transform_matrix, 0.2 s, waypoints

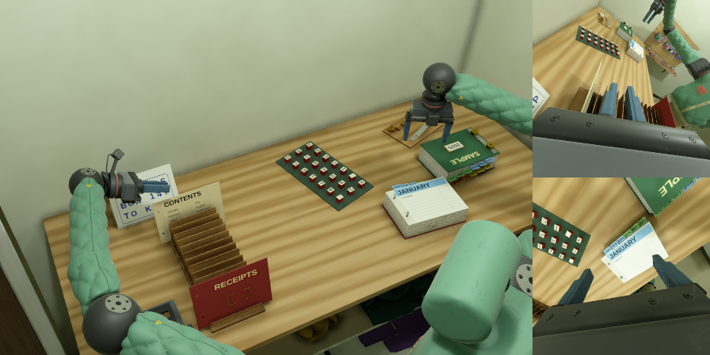R 550 -571 258, 0 0 -100, -75 -66 0, 102. L 925 113 245, -41 -85 -33, -89 28 37, 15. Base. Camera -101 680 1388, 52 -49 -70, -68 -73 -1
right matrix: 0.665 -0.747 0.001 0.550 -0.747 -0.665 0.003 -0.571 -0.002 -0.003 -1.000 0.258; gripper: 0.102
left matrix: 0.217 -0.887 -0.408 0.925 -0.444 0.282 -0.850 0.113 0.869 0.366 -0.333 0.245; gripper: 0.015
base: 0.000 0.000 0.000

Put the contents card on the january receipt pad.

right matrix: 0.665 -0.747 0.001 0.550 -0.747 -0.665 0.004 -0.571 -0.002 -0.003 -1.000 0.258
left matrix: 0.149 -0.914 -0.377 0.953 -0.413 0.290 -0.864 0.152 0.899 0.284 -0.334 0.214
